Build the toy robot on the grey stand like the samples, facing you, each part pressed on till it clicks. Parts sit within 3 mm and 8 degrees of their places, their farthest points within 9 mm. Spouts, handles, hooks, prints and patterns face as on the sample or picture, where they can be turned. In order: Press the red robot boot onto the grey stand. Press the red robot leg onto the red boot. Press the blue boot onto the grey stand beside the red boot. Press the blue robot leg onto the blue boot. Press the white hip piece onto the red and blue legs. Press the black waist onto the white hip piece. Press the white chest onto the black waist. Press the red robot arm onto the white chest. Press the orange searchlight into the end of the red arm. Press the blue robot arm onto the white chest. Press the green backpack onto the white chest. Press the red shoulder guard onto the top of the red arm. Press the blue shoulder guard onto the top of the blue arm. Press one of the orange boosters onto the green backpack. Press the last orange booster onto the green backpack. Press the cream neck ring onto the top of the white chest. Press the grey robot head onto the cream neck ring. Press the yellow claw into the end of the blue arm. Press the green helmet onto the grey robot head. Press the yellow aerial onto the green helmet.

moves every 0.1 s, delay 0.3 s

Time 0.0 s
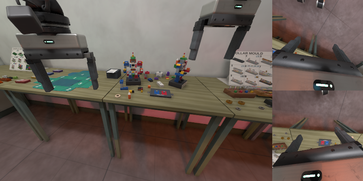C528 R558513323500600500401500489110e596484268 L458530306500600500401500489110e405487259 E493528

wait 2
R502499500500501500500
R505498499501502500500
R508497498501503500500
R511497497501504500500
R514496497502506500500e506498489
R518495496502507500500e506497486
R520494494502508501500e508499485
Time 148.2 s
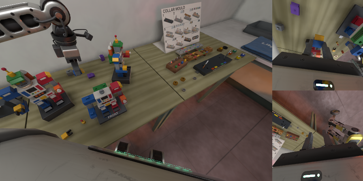C554 R628534295479598501495500400033e628510230 L436574328483598488560500420031e388525290 E512554

L547488486500480499500
L548489486500480500500
L548490486500481500500
L548490486500481499500
L548491486500481499500
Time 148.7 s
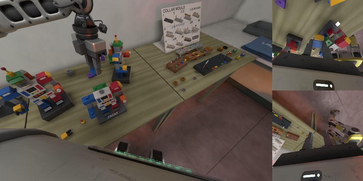C554 R628534295479598501495500400033e628510230 L461566320489598483584500446031e401520302 E512554

L548492486500481500500
L548492486500480500500e535487512
L548492486500480499500
L548492487500481499500
L548493487500481499500
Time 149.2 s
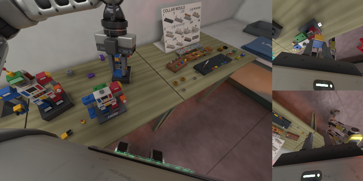C554 R628534295479598501495500400033e628510230 L487561313495598480598501479031e419516313 E512554

L548493487500481500500
L548493486500481500500
L548493486500481499500
L547494487500481499500
L544497488500481500500
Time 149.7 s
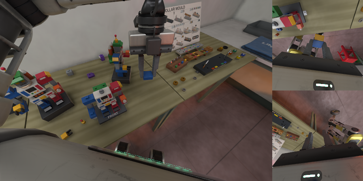C554 R628534295479598501495500400033e628510230 L513557305503598479599500515031e440510317 E512554

L534502491500482500500
L522505495500485499500
R499500500 L510504498500491499500
hold
hold
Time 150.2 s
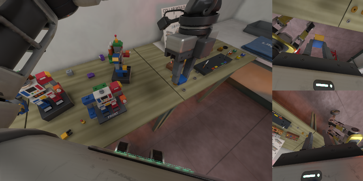C554 R628534295479598501495500400033e628510230 L536555299509598481589501545031e460506315 E512554

hold
hold
B500500503
B500500507
B500500512
B499500517
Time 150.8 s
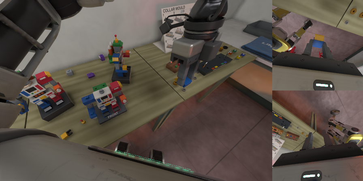C554 R628534295479598501495500400033e628510230 L540556298511598482584500555031e462506314 E512554

B499500523
B499500528
R499500501 B499500532
L499501501 B499500537
B498500542
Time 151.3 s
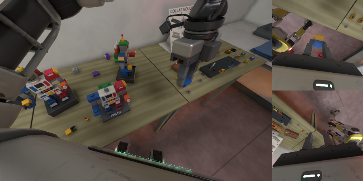C554 R628534295479598501495500400033e628510229 L540556298511598482584500555031e463506315 E512554

R500500501 B498500546
B498500550
B498500554
B498500558
B498500562
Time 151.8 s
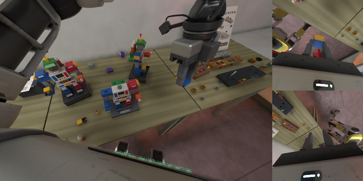C554 R628534295479598501495500400033e628510228 L539556298511598482584500555031e463506315 E512554

B498500566
B497500569
B497500572
B497499574
R499500501 B497499577
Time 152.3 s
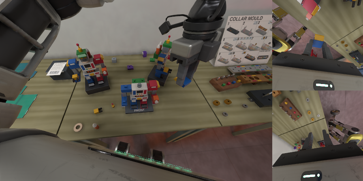C554 R628534295479598501495500400033e628510227 L539556298511598482584500555031e464506315 E512554

B497500579
B497500581
B497500583
B497500585
B497500585
